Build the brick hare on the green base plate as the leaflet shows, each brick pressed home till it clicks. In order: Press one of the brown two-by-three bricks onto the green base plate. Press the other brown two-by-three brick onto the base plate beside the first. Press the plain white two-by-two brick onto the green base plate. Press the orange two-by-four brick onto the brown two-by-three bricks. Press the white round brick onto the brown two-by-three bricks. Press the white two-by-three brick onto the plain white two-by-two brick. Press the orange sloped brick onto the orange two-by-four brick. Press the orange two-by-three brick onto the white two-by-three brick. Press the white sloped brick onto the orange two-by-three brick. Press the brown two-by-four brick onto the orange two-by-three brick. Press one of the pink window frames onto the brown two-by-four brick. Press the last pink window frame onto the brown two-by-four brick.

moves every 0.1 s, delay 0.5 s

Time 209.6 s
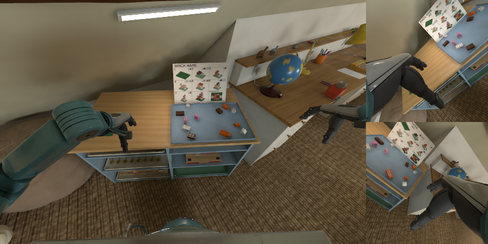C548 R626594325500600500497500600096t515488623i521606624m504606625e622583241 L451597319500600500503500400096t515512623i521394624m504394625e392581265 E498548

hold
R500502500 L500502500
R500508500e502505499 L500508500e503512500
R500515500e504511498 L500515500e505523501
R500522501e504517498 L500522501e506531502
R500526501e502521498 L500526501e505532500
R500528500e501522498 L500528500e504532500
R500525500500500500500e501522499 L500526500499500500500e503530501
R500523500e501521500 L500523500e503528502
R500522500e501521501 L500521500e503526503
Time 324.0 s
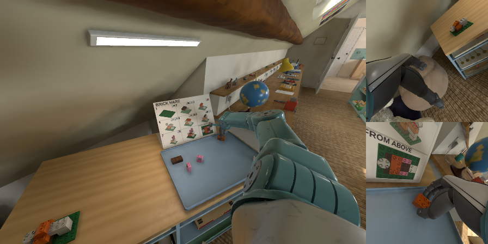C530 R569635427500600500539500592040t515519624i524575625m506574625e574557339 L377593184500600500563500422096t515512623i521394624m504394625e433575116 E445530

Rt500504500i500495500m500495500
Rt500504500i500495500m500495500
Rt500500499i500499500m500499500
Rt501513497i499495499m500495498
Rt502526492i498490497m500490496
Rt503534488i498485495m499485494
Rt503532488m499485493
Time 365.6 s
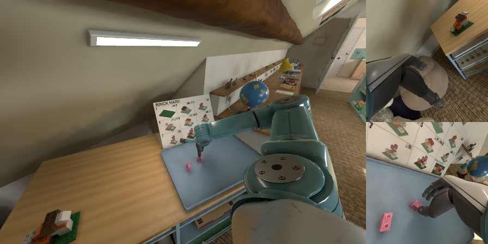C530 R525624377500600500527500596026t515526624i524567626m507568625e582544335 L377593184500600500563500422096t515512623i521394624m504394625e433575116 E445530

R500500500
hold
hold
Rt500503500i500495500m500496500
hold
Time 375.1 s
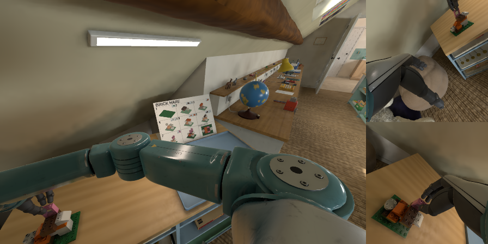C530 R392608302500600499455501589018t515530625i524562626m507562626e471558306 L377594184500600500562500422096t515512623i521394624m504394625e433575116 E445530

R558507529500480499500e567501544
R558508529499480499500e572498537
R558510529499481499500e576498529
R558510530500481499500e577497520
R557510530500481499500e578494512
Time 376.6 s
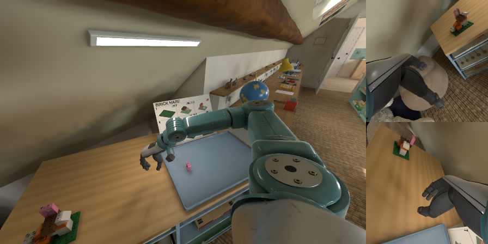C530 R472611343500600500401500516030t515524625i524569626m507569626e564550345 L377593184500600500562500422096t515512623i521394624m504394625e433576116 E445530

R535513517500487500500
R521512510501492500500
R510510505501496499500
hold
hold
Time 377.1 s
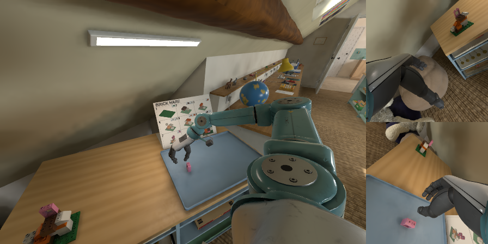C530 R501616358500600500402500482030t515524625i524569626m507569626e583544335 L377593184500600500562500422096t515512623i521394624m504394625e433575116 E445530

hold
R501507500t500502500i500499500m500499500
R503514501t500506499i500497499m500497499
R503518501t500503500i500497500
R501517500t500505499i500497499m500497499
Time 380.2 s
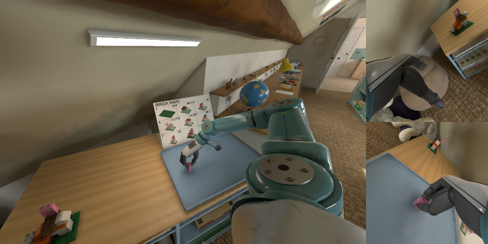C530 R510630363500600500404500472010t515534624i523559625m507559625e581546336 L377593184500600500563500422096t515512623i521394624m504394625e433575116 E445530

R470471490499509500500
R455479484500514500500
R445485480500517500500
R440487477500519500500
R440487476500519500500
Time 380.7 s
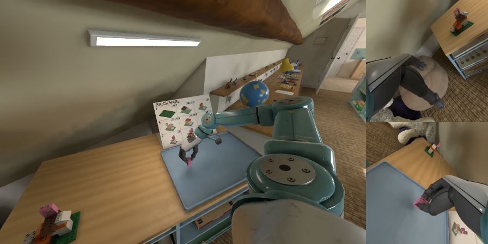C530 R508619362500600500404500473010t515534624i523559625m507559625e584544334 L377593184500600500563500422096t515512623i521394624m504394625e433575116 E445530

R441487475500519500500
R442487474500520500500e450507520
R442487472500520500500e443506518
R443486470500520501500
R444487468500520501500
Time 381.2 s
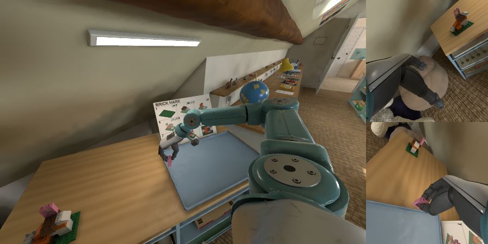C530 R483609352501600500400501500010t515534624i523559625m507559625e577546339 L377593184500600500563500422096t515512623i521394624m504394625e433575116 E445530

R446487467500520500500
R447487464499520500500
R448488462499520500500e424499486
R449488460500519500500e425495478
R451488458500519500500e426494469
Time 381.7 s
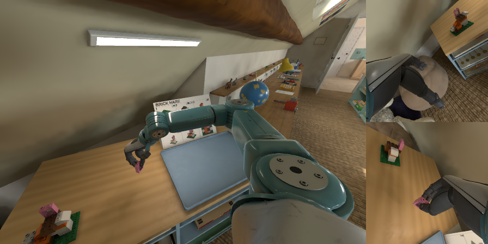C530 R453602338501600500406501534010t515534624i523559625m507559625e550551348 L377593184500600500563500422096t515512623i521394624m504394625e433575116 E445530

R452491456500519500500e430496461
R452494455500519500500e435496454
R454497455500518500500
R457501456500517500500
R465505464500514501500
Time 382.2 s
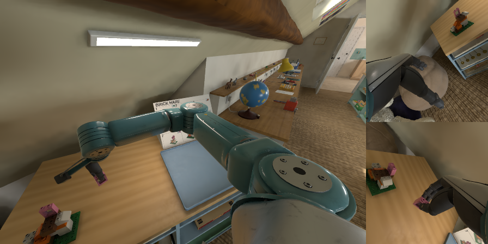C530 R426596319502600498424502564010t515534624i523559625m507559625e511552344 L377593184500600500563500422096t515512623i521394624m504394625e433575116 E445530

R475510474500510501500e474498460
R487512487500505501500e486496478
R495510495500502501500t501518494i499490497m499490496e494497491
R499506499
hold
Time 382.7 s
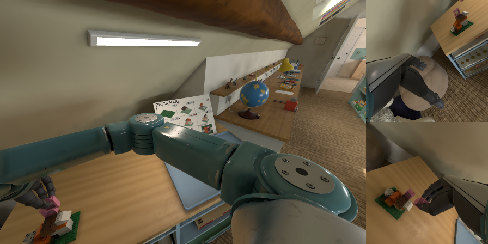C530 R402594296502600497449504586010t515534624i523559625m507559625e478550319 L377593184500600500563500422096t515512623i521394624m504394625e433575116 E445530

hold
hold
hold
hold
R499509501501501499500
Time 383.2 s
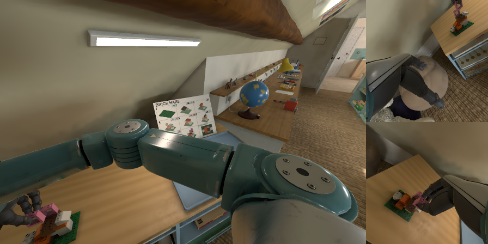C530 R397599291501600497455503589010t515534624i524559625m507559625e471549307 L377593184500600500562500422096t515512623i521394624m504394625e433575116 E445530

R499518501501502499500
R499521501
R499518500
R500515500
R500511500
R500508500
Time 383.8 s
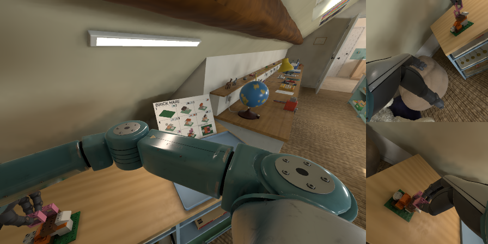C530 R397602291502600498456503590010t515534624i524559625m507559625e471551307 L377594184500600500563500422096t515512623i521394624m504394625e433575116 E445530

R500505500
R500504500
R500503500
R500502500
hold
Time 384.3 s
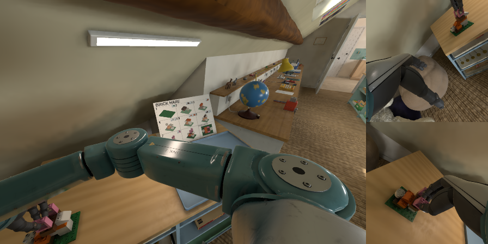C530 R397609291502600498457503590010t515534624i524559625m507559625e471555306 L377594184500600500563500422096t515512623i521394624m504394625e433575116 E445530

hold
hold
hold
R500500500
hold
hold
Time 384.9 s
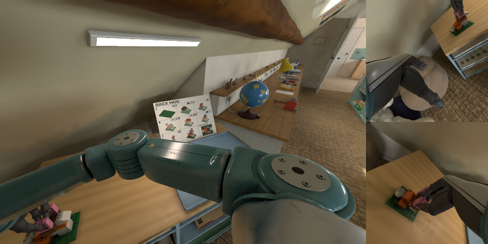C530 R397610291502600498457503590010t515534624i524559625m507559625e471556306 L377594184500600500563500422096t515512623i521394624m504394625e433575116 E445530

R500502501
R500503501
R500505501
R500506500
R500506500t503519493i498491497m499490495
R500506501
hold
R501506501
hold
R501504501
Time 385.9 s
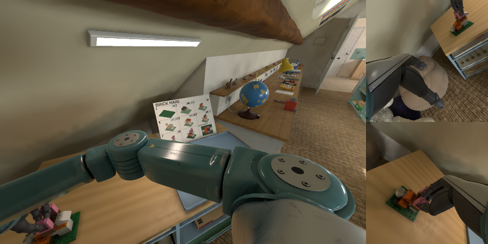C530 R397611291502600498457503590010t515534624i524559625m507559625e471556306 L377594184500600500562500422096t515512623i521394624m504394625e433575116 E445530

R500503501
R500502501
hold
R500502501
hold
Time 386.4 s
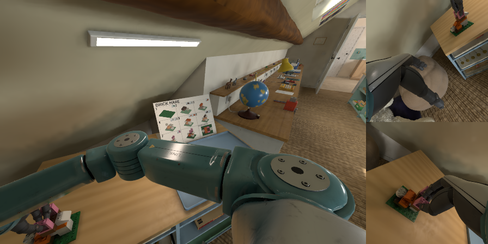C530 R397612291501600498456502590010t515533624i523558625m506558624e471557306 L377594184500600500563500422096t515512623i521394624m504394625e433575116 E445530

hold
R501501500t501510497i500496498m500495498
Rt500499500i500499500m500499500
R500500500i500501500m500501500
R500498500t500499500i499502500m500502500
R500490500t500499500i500502500m500502500
R500481500t500498500i500503500m500503500e499487502
R500473500t500494500i500507500m500506500e499482502
R500471501t500496500m500506500
R500480501
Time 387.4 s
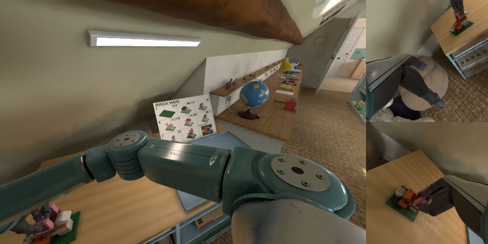C530 R397611291502600498457503590013t515531624i524559625m507559625e471557306 L377593184500600500562500422096t515512623i521394624m504394625e433575116 E445530

R500492500
hold
hold
hold
R505490489500497500500t501494500i500506500m500506500
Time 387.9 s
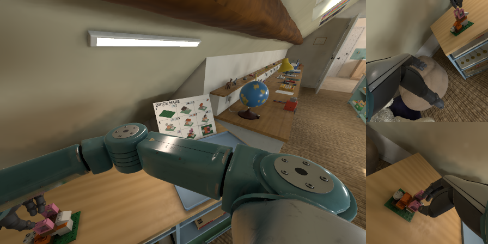C530 R397602291502600498457502590024t515527624i523566625m507566625e471551306 L377594184500600500562500422096t515512623i521394624m504394625e433575116 E445530

R510481477500494500500t501488500i500511500m500512500
R514478465501490501500t500484500i500516500m500516500e501483502
R517482459501487501500t500483500i500516500m500516500e499479499
R519487457501486501500e499484497
R518490460500487500500
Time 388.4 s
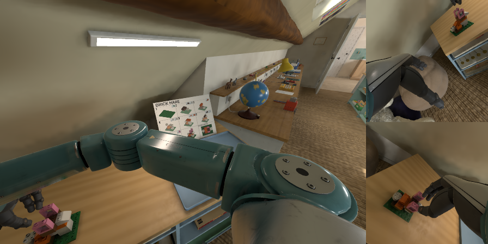C530 R397599291502600498456503590027t515526624i523568625m507568625e471550306 L377594184500600500563500422096t515512623i521394624m504394625e433575116 E445530

R514493468500490500500
R509496477500493500500
R505498487
R502499496500499500500
R500500500
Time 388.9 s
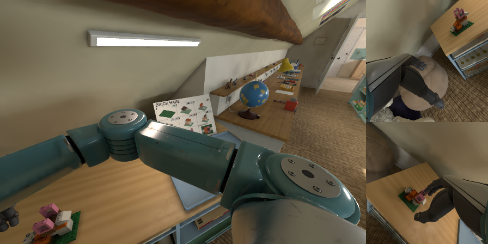C530 R405590272500600500439500579067t515506624i523588625m507588625e470542306 L377594184500600500562500422096t515512623i521394624m504394625e433576116 E445530

hold
hold
hold
hold
hold
